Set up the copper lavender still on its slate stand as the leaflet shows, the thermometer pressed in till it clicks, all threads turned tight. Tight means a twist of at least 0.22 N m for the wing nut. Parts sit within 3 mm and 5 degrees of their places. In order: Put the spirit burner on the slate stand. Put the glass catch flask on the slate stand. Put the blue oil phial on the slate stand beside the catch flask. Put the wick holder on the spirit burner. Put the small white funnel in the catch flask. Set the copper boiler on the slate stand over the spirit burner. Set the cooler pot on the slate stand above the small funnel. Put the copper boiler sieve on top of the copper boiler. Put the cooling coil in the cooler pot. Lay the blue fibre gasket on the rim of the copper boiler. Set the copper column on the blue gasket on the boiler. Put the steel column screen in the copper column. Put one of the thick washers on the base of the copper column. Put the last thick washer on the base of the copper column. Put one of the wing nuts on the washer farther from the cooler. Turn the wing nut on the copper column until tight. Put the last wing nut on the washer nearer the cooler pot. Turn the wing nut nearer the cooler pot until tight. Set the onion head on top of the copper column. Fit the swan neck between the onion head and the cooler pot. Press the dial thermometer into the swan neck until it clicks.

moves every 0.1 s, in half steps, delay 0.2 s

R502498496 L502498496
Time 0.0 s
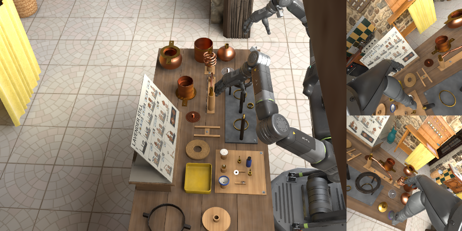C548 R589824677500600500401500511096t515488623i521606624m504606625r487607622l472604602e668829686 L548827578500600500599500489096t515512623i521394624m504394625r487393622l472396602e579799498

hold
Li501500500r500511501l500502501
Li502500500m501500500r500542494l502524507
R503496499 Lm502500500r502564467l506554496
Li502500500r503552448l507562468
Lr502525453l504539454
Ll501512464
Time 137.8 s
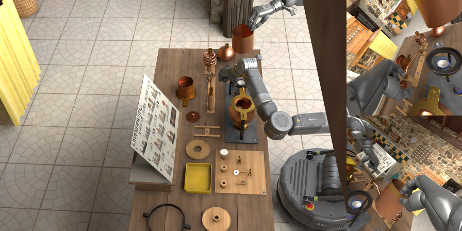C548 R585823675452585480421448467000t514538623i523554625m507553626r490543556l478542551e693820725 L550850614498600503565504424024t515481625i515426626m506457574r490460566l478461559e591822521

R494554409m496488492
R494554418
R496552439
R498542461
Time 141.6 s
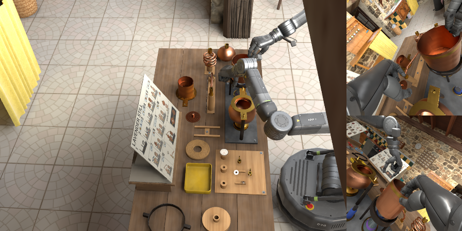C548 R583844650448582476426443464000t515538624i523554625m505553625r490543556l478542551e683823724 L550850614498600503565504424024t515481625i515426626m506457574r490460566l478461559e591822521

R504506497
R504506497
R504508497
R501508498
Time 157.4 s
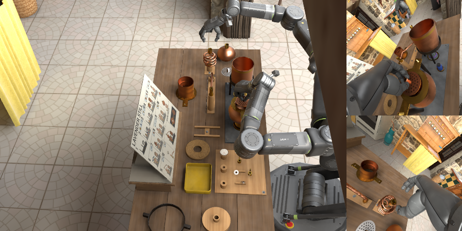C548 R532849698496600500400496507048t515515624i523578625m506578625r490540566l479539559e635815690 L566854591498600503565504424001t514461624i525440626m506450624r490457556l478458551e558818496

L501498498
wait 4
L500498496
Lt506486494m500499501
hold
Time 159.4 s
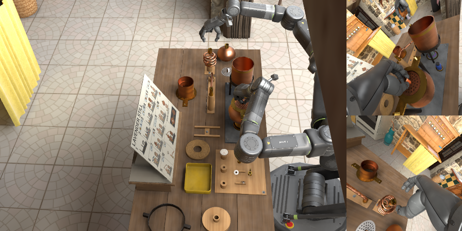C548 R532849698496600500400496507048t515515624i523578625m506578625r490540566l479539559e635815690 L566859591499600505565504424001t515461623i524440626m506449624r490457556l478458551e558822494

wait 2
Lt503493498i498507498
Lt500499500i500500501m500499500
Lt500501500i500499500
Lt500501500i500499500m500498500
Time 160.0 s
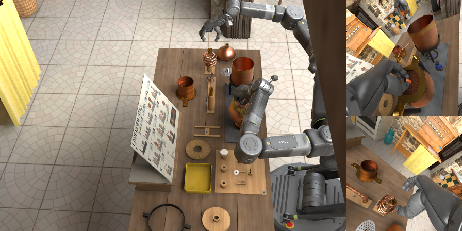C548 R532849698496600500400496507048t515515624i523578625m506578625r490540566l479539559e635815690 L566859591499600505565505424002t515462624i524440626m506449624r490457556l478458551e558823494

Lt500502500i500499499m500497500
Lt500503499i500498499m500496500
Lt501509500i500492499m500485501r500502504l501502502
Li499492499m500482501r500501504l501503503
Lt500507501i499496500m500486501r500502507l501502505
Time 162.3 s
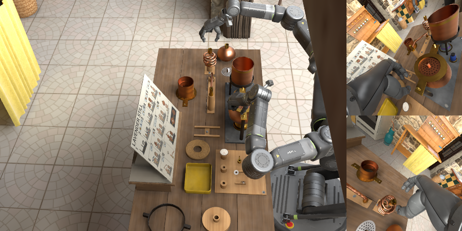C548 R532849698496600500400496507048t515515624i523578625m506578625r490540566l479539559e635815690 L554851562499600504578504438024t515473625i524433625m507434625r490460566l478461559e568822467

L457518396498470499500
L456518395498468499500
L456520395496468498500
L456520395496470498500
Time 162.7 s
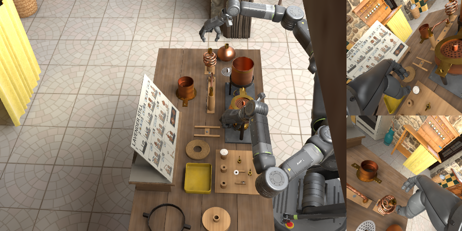C548 R532849698496600500400496507048t515515624i523578625m506578625r490540566l479539559e635815690 L544855541499600503590502456024t515473625i524433625m507434625r490460566l478461559e579825452

L456520398498470499500
R506504497 L456520398497472501500
R511512492 L456522395497472501500
R512526490 L458524399498476499500
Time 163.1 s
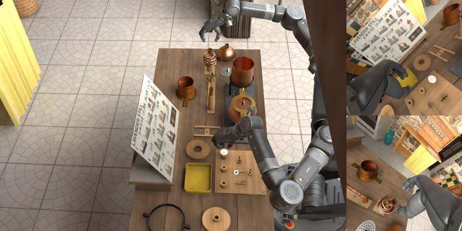C548 R532849697496600500400496507048t515515624i523578625m506578625r490540566l479539559e635815690 L536860522500600502597501474024t515473625i524433625m507434625r490460566l478461559e591829441

R511536492 L460524404498478499500
R504540500500502500500 L466524419497484501500
R495534509 L474522437499488502500
R493524510 L483518459500492500500
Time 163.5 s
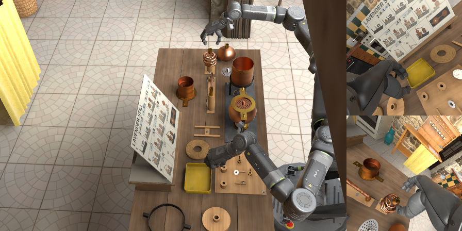C548 R534856696496600501400496508048t515515624i523578625m506578625r490540566l479539559e637818692 L526866499500600501600500492024t515473625i524433625m507434625r490460566l478461559e600831436

R495514506 L491514475
R498504504
L502500496
hold
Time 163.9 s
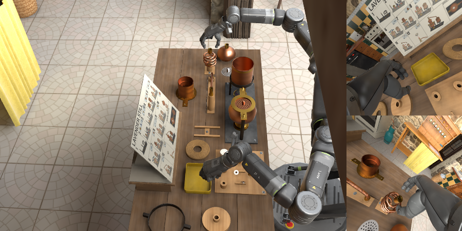C548 R532861698496600501400496508048t515515624i523578625m506578625r490540566l479539559e636819692 L523869493500600501600500495024t515473625i524433625m507434625r490460566l478461559e602832435

hold
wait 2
R502498501 L503498504
hold
hold
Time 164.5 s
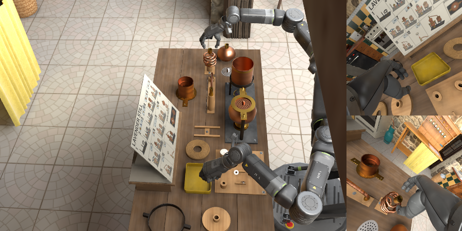C548 R532860698496600501400496508048t515515624i523578625m506578625r490540566l479539559e636819692 L523869493500600501600500495024t515473625i524433625m507434625r490460566l478461559e602832435

hold
R500506500t500505500i500495500m500495500
R500518500
R502528501i500495500
R502530501t500504500i500495500m500495500
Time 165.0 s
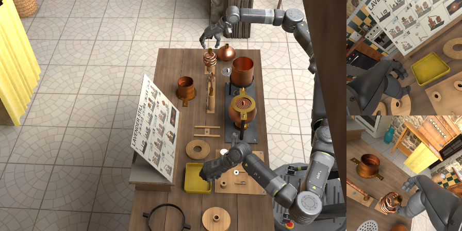C548 R532862698496600501400496508044t515517624i523576625m506576625r490540566l479539559e636820692 L524869494500600501600500495024t515473625i524433625m507434625r490460566l478461559e602832435

R502524501i500495500
R502514501t500503500i500495500m500496500
R503506499t500503500i500495500m500495500
R503500499t499503500i500495500
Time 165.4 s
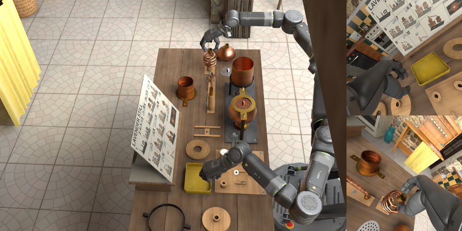C548 R532867698496600500400496508033t515522624i523570625m506570625r490540566l479539559e636822692 L523869494500600501600500495024t515473625i524433625m507434625r490460566l478461559e602832435

Rt499503500i500495500m500496500
Rt500503500i500495500m500495500
Rt500504500i500495500
Ri500495500m500495500
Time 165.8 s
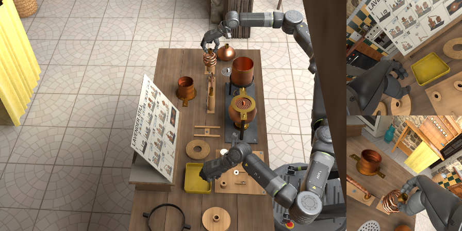C548 R532868698496600501400496508025t515525624i523564625m506565625r490540566l479539559e636822692 L524869494500600501600500495024t515473625i524433625m507434625r490460566l478461559e602832435

Rt500499500i500495500m500495500
Rt501509498i499496498m500496498r500500499
Rt502521494i499492496m500493496r500500497l500501498
Rt503531489i498489495m499490494l501500497
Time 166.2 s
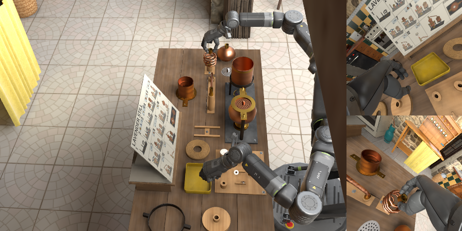C548 R532868698496600501400496508020t515525624i524559626m506560625r490540566l479539559e636822692 L524869494500600501600500495024t515473625i524433625m507434625r490460566l478461559e602832435

Rt503527490r500500497l501500497
Rt503526490i498486495m499486494r500500497l501501498
Rt503525491r500500497l500500498
Rt502525491i497486495r500500497l500500498
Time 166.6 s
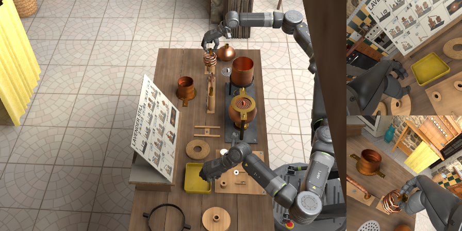C548 R532868698496600501400496508016t515530623i524560625m505562625r490540562l479539556e636822692 L523869494500600501600500495024t515473625i524433625m507434625r490460566l478461559e602832435

Rr500500497l500500498
hold
Rr500501498l500501498
R502492501
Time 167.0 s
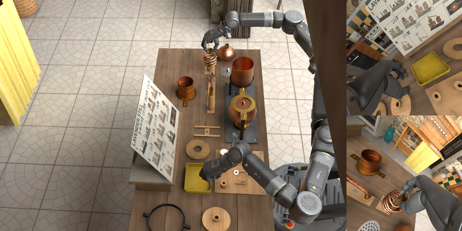C548 R532868698496600501400496508016t515529624i523559625m506561625r491540559l479540554e636822692 L524869494500600501600500495024t515473625i524433625m507434625r490460566l478461559e602832435

R502480501
R501468498r499501499l500501499e497482496
R501460498
R505450496
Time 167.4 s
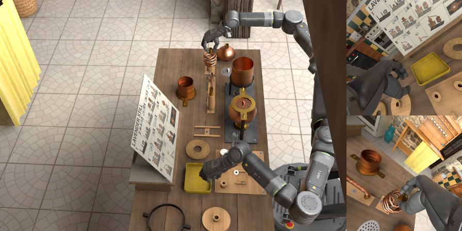C548 R532866698496600500400496508016t515529624i523559625m506561625r491541558l479540552e636821692 L523869494500600501600500495024t515473625i524433625m507434625r490460566l478461559e602832435

R509442491r500501499l500501499
R517428477
R528416460
R539410448
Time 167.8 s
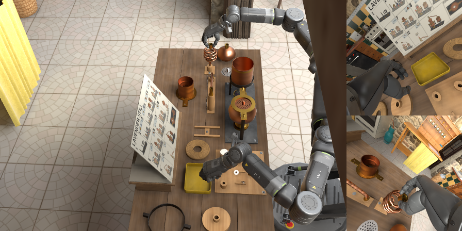C548 R533856697496600501400496508016t515529624i523559625m506561625r490542556l478542551e637817692 L523869494500600501600500495024t515473625i524433625m507434625r490460566l478461559e602832435

R544410442e525462500
R546414438
R546414434
R549416433
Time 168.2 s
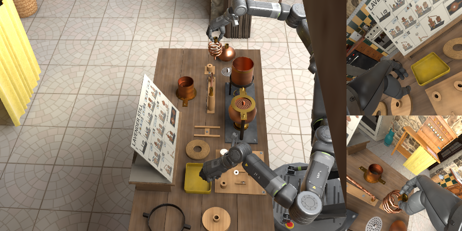C548 R542836685496600501400496508016t515529624i523559625m506561625r490542556l478542551e643810692 L524869494500600501600500495024t515473625i524433625m507434625r490460566l478461559e602832435

R549420433
R551420429e512464490
R552420428e509458487
R551422429e507462486
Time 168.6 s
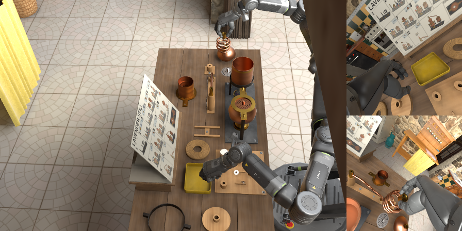C548 R550821672496600501400496508016t515529624i523559625m506561625r490542556l478542551e646804691 L524869494500600501600500495024t515473625i524433625m507434625r490460566l478461559e602832435

R552424428e505460482
R551430429
R551438432
R546456438
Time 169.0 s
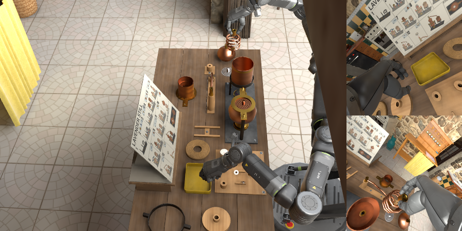C548 R561806658496600501400496508016t515529624i523559625m506561625r490542556l478542551e648795687 L523869494500600501600500495024t515473625i524433625m507434625r490460566l478461559e602832435

R538482450
R526516468
R514544487
R504564500e513528518
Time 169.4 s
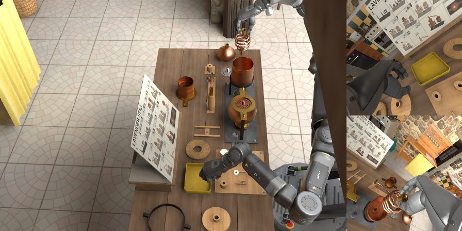C548 R569800645496600501400496508016t515529624i523559625m506561625r490542556l478542551e649792686 L524869493500600501600500495024t515473625i524433625m507434625r490460566l478461559e602832435

R501572503e515530519
R502570501e513530518
R503570499e510528515
R502568501
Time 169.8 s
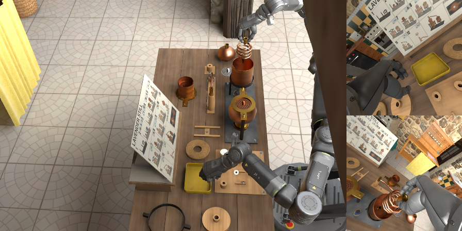C548 R570815645496600501400496508016t515529624i523559625m506561625r490542556l478542551e651799690 L523869494500600501600500495024t515473625i524433625m507434625r490460566l478461559e602832435

R502564501
R502552501
R504534500
R503516499
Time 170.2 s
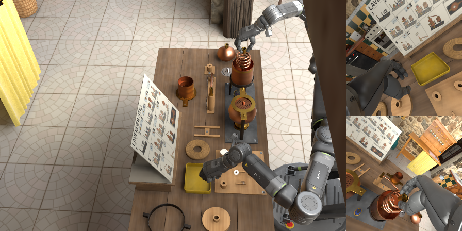C548 R570828645496600501400496508016t515529624i523559625m506561625r490542556l478542551e653804693 L523869494500600501600500495024t515473625i524433625m507434625r490460566l478461559e602832435

R503506499
hold
hold
hold
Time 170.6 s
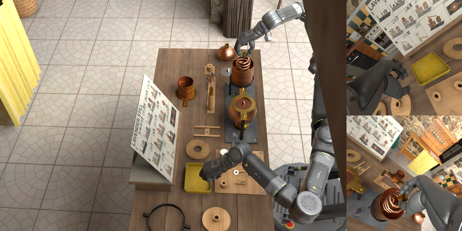C548 R570832645496600501400496508016t515529624i523559625m506561625r490542556l478542551e653806693 L523869494500600501600500495024t515473625i524433625m507434625r490460566l478461559e602832435

hold
R502498501
R503502504
R503506504
R504506502
R503508499
R503508499
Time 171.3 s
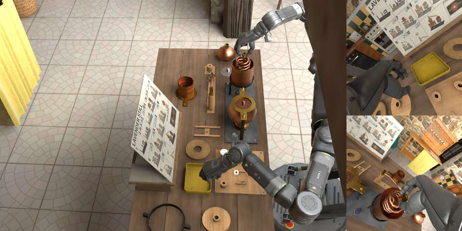C548 R570833645496600501400496508016t515529624i523559625m506561625r490542556l478542551e654806693 L524869494500600501600500495024t515473625i524433625m507434625r490460566l478461559e602832435

R502508501
R502508501
R502510501
R502510501
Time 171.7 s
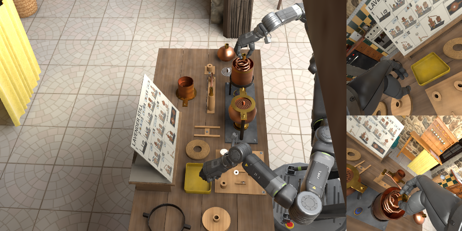C548 R570835645496600501400496508016t515529624i523559625m506561625r490542556l478542551e654807694 L524869494500600501600500495024t515473625i524433625m507434625r490460566l478461559e602832435

R503508499
R503508499
R502508501
R502508501
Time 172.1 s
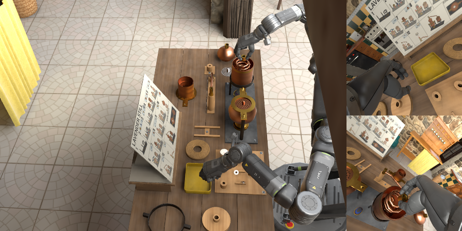C548 R570838645496600501400496508016t515529624i523559625m506561625r490542556l478542551e654808694 L524869494500600501600500495024t515473625i524433625m507434625r490460566l478461559e602832435

R503508499
R503510499
R502508501
R502506501
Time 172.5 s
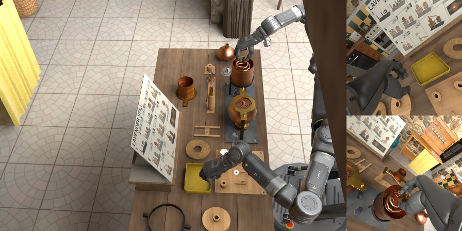C548 R570840645496600501400496508016t515529624i523559625m506561625r490542556l478542551e654810694 L524869494500600501600500495024t515473625i524433625m507434625r490460566l478461559e602832435

hold
R502498501
hold
hold
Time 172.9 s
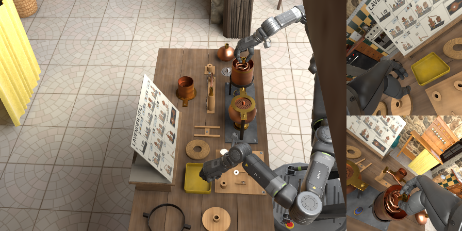C548 R570841645496600501400496508016t515529624i523559625m506561625r490542556l478542551e654810694 L524869493500600501600500495024t515473625i524433625m507434625r490460566l478461559e602832435

hold
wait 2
Rt502522492i499489496m500488494r500501500
Rt501509498i499495499m500495498
Rt500499500i500501500m500501500r500499500
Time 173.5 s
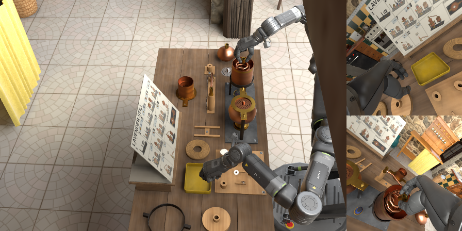C548 R570841645496600501400496508016t515529624i524559625m506561625r490542556l478542551e654810694 L524869494500600501600500495024t515473625i524433625m507434625r490460566l478461559e602832435

Rt500499500r500499500
R502498501t500499500i500502500m500502500
Rt500499500i500502500m500502500
Rt500496500i499505500m500505500
Rt500493500i500509500m500507500r500499504l500499501
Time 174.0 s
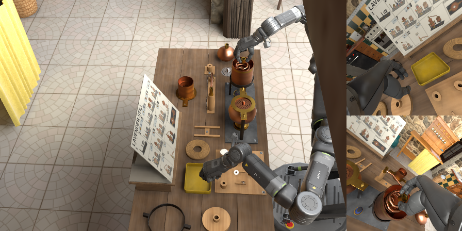C548 R570841645496600501400496508021t514527624i523562625m506564625r490542556l478542551e654810694 L524869494500600501600500495024t515473625i524433625m507434625r490460566l478461559e602832435

Rt500495500l501498505
Rt501499500r500499507l500498504
Rl501498506
Rr500500504
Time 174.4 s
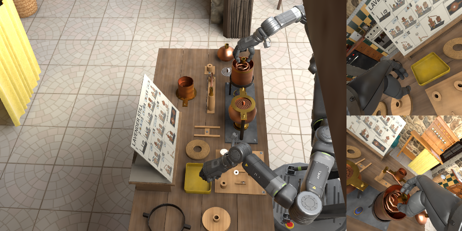C548 R570841645496600501400496508034t515521624i523570625m506571625r490540561l478540554e654810694 L524869494500600501600500495024t515473625i524433625m507434625r490460566l478461559e602832435

Rl501499504
Rr500500502
hold
hold
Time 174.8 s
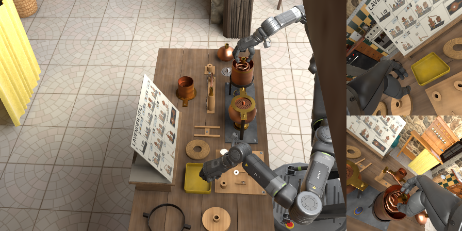C548 R570841645496600501400496508033t515522624i523571625m506571625r490540565l479539559e654810694 L524869494500600501600500495024t515473625i524433625m507434625r490460566l478461559e602832435

Lt500501500i500499500
Lt500507501i499491502m499506497
Lt500520502i497477502m498518481
Lt500532500i495470500m499522464
Lt500532498i495471497m501514459
Lt500522496i494482496m501506472
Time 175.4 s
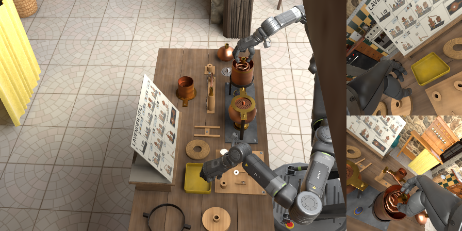C548 R570841645496600501400496508033t515522624i523571625m506571625r490540566l479539559e654810694 L524869494500600501600500495044t515491627i521412628m505451606r490460566l478461559e602832435

Lm501502487
Lm500501494
Lt500501500m500500495
Lm500499497
